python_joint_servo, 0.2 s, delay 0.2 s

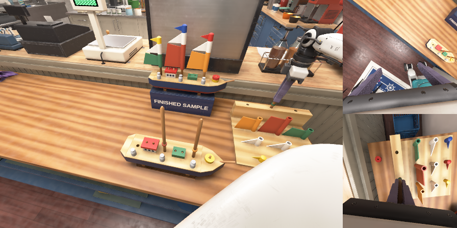R joints 123 85 -128 49 -85 88 -67, 319 -745 140, 0 0 -100, -51 86 0, 11. L joints 151 30 -123 64 134 -116 29, 434 270 516, 0 0 -100, 0 -100 0, 128. Torso joints 363. Base. Head -32 44. Camera 140 -44 546, 61 -38 -69, -53 -85 0
right.servo_j([2.139, 1.489, -2.229, 0.862, -1.478, 1.531, -1.173])
right.gripper.move(0.011)
left.servo_j([2.633, 0.530, -2.139, 1.113, 2.341, -2.016, 0.498])
left.gripper.move(0.128)
torso.move(0.363)
base.move(0.000, 0.000, 0.000)
head.move(-0.563, 0.768)

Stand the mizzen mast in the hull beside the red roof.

right.servo_j([2.290, 1.444, -2.091, 0.818, -1.640, 1.768, -1.148])
right.gripper.move(0.000)
head.move(-0.560, 0.766)
